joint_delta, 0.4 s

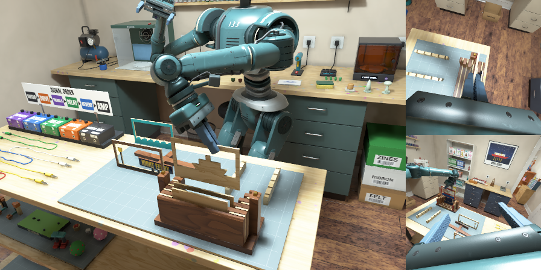R joints 55 37 -3 139 -99 83 -4, 375 -115 1302, 58 78 -23, 79 -46 41, 110. L joints 97 51 -98 59 -109 112 128, 493 531 1059, -32 43 -85, 81 59 0, 3. Torso joints 433. Base. Camera 788 1057 1402, -40 -79 -46, -88 48 -6

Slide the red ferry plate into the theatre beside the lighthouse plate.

L464503500506502468518497 B500500500
